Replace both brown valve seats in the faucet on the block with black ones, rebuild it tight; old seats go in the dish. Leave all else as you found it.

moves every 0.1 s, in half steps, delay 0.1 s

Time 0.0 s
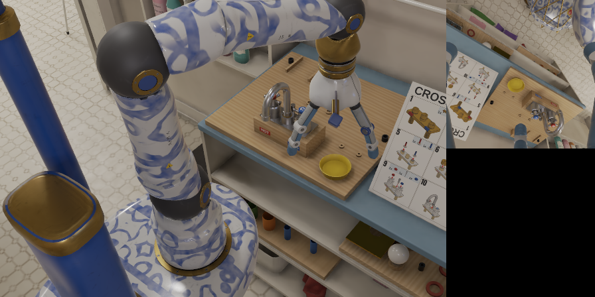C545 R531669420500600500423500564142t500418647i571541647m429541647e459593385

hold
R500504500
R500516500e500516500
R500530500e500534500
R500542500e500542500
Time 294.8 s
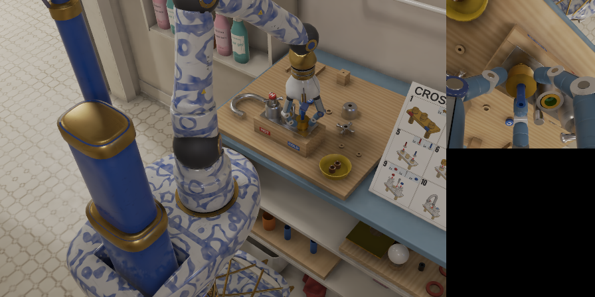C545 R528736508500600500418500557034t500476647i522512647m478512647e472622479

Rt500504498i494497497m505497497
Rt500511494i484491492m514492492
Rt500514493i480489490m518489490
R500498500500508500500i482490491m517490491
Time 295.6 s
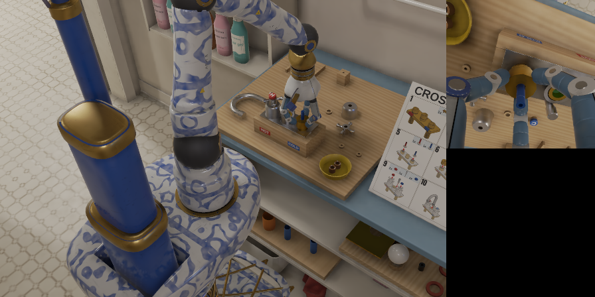C545 R528736508500600500461500592029t500478646i520511646m480512646e470622481

R500498500500610500500t500518491i476487486m522487487
R500498500500610500500i475487486m523486486
R500498500500610500500e481512534
R501498501500610500500t500518491
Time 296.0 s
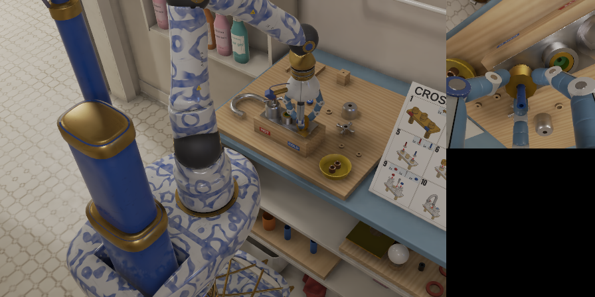C545 R528736508500600500543500590029t500478646i520511646m480512646e466624488

R500498500500608500500
R500498500500610500500e473522549
R500498500500610500500
R500498500500608500500e471534556
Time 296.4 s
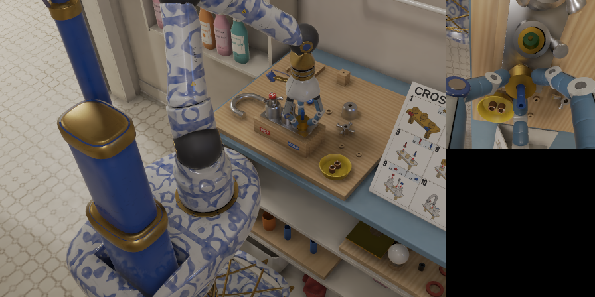C545 R528736508499600500596501528029t500478646i519511646m480511646e460629498

R501498499500610500500
R500498500500610500500
R500498500500608500500
R500498500500608500500e479548557
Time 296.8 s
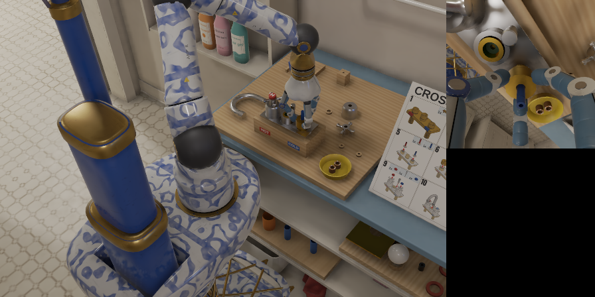C545 R528736508499600500585501447029t500478646i519511646m480511646e455637510

R500498500500610500500
R499498499500610500500
R500498497500608500500
R500498500500608500500e492554543
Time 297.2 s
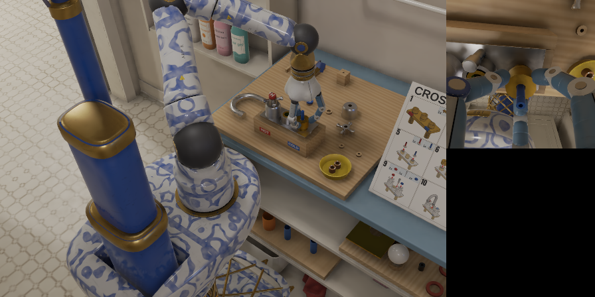C545 R528736508499600500517500401029t500478646i519511646m480511646e451648521

R500498500500610500500
R500498500500610500500
R500498500500610500500e498552531
R500498500500600500500
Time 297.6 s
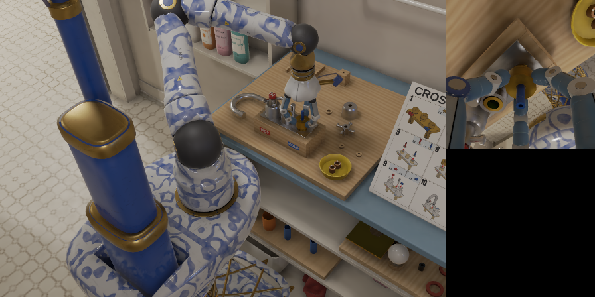C545 R528736508500600500437500422029t500478646i520511646m480512646e450660529

R500498500501562501500
R500498500501522501500
hold
Rt500513495i482491491m517490491
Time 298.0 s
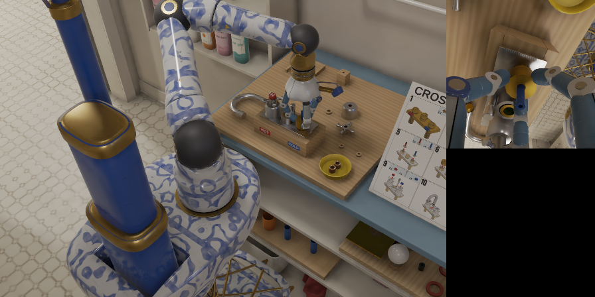C545 R528736508499600501418500442029t500478646i520511646m480512646e450663531

Rt500509496i486493494m513492494
Rt500503499i495498498m505497498
Rt500500499i501500500m500501500
Rt500499500i501500500m499501500
Rt500499500i501500500m499501500
Rt500498500i501501500m498501500
Rt500497500i502502500m497501500
Ri502502499
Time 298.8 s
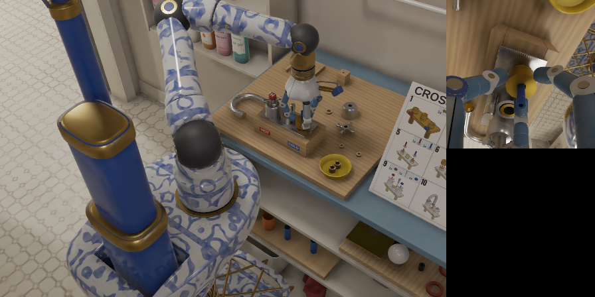C545 R528736508499600501418500442036t500474646i523513647m477514647e450663531

Ri502501500
Rt500499500i502501500
R500498500500492500500t500499500
R500496500500454500500t500499500e498484490
R500492500500412500500t500499500
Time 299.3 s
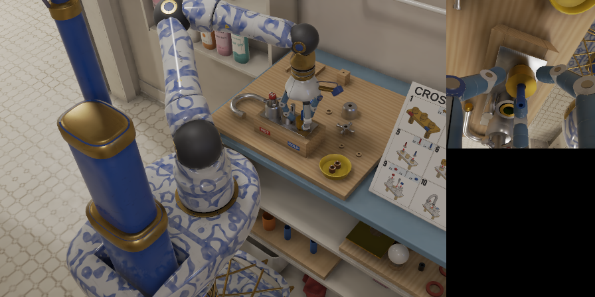C545 R528736508499600501423500436041t500472646i525515647m475514647e450661530

R500494500500394500500
R500496500500392500500
R500498500500390500500e502452466
R500500500500390500500
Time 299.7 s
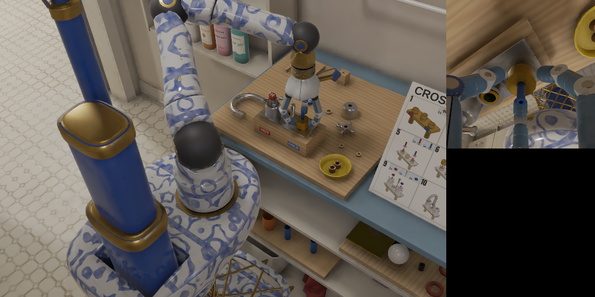C545 R528735508499600500492500400041t500471646i525515647m475514647e451650522

R500500500500392500500
R501498499501392499500
R500498500501390499500e512454453
R499500499499390499500
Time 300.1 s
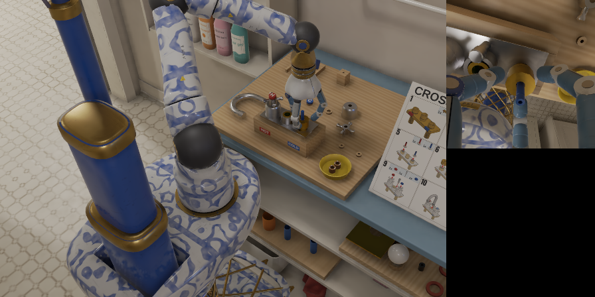C545 R528735508499600501569501428041t500471646i525515647m475514647e454639512

R500500500499392499500
R500498500500392500500
R500498500500390500500e526462444
R500500500500390500500
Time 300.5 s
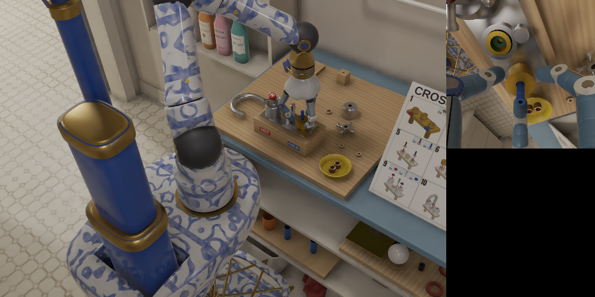C545 R528735508500600500600500504041t500471646i525515647m475514647e459630500

R500500500500392500500
R500498500500392500500e526478453
R500498500500392500500
R500500500500392500500
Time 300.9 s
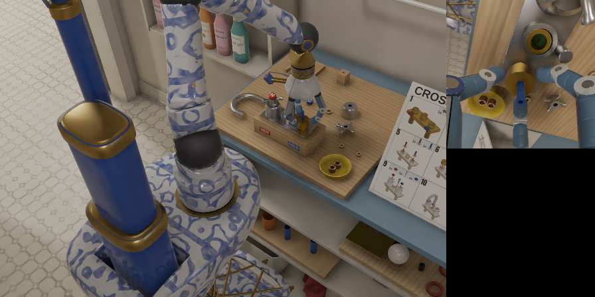C545 R528735508500600500564500577041t500471646i525515647m475514647e465624489

R500500500500390500500
R500500500500392500500e515492476
R500500500500392500500
R500500500499392499500
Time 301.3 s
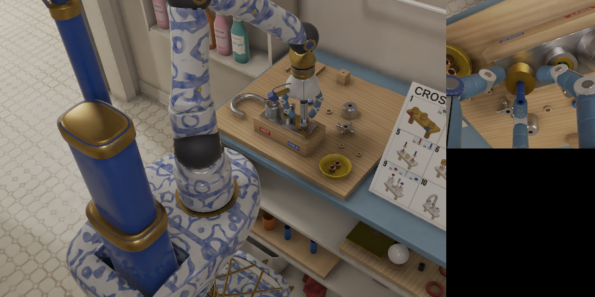C545 R528735508500600500485500599041t500471646i525515647m475514647e470622482

R500504500499392499500
R500508500500398500500
R500504500500436500500
hold
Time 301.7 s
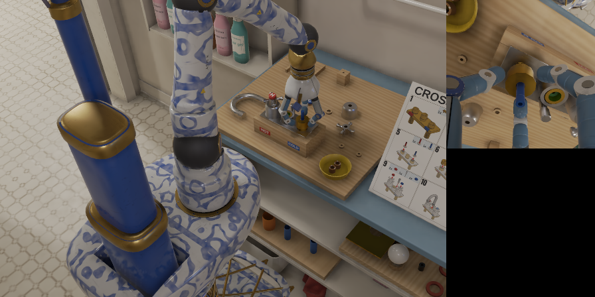C545 R528736508500600500420500560041t500471646i525515647m475514647e472622479

R500500500500498500500
hold
R500500500
Rt500502500i497498500m503499500
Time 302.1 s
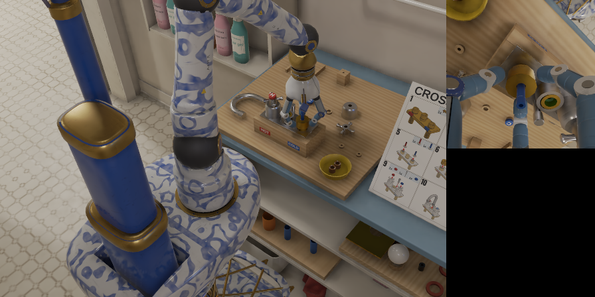C545 R528736508500600500418500557041t500471646i525515647m475514647e472622479

Rt500504500i495497500m505498500
Rt500504500m505498500
Rt500504500i495497500m504497500
Rt500504501i499500500m500499500
Rt500506498i491494496m509494496
Rt500513494i481489490m518490490
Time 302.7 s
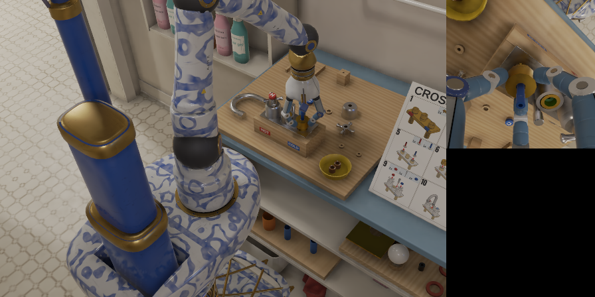C545 R528736508500600500418500557032t500476647i521513647m479512647e472622479

Rt500519490i474485485m525486485
R500500500500508500500t500518491
R500498500500546500500i476486486e492502511
R500498500500588500500
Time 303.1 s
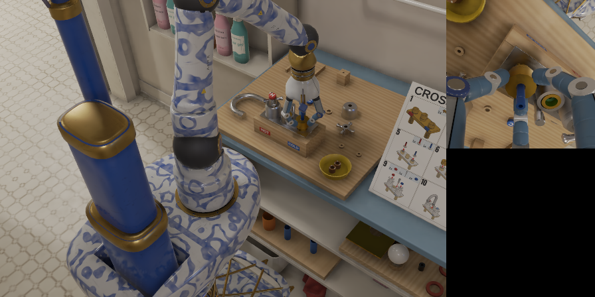C545 R528736508500600500428500569029t500477646i520511646m481512646e471622481

R500500500500606500500
R500500500500610500500e485506522
R500498500500610500500
R500498500500610500500e481510529
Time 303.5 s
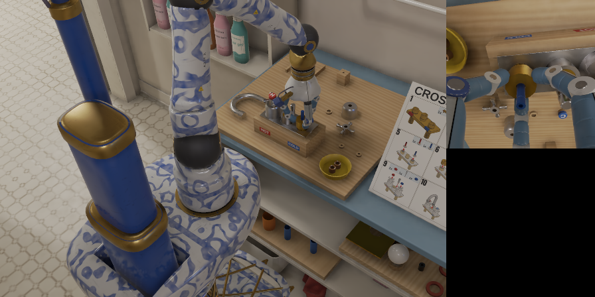C545 R528736508500600500503500600029t500477646i521511646m482512646e468623485

R500500500500610500500
R499500501500610500500i475488486m521486487e477514539
R500500500500608500500
R500500500500608500500e473522549
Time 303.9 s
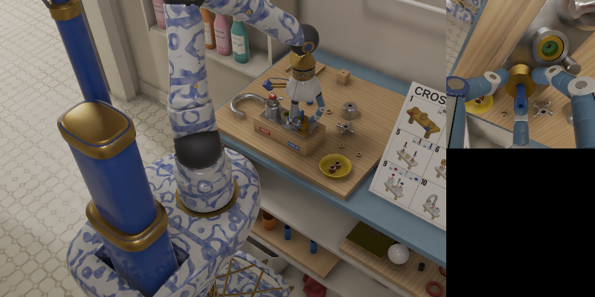C545 R528736508499600500576501565029t500477646i520511646m481511646e464626493

R500500500500610500500
R499500501500610500500e470532554
R499500501500608500500
R500500500500608500500
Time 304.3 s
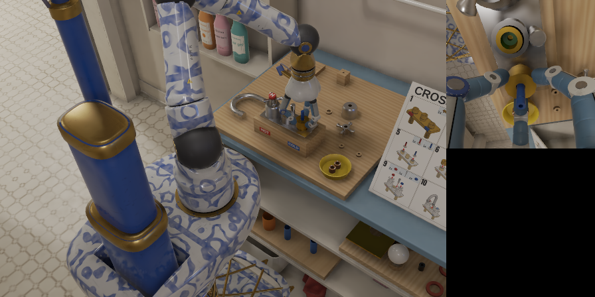C545 R528736508499600500599501486029t500477646i520511646m481511646e457633505

R500500500500610500500e476546557
R500500500500610500500
R500500500500608500500
R500500500500610500500i475489486m522486487
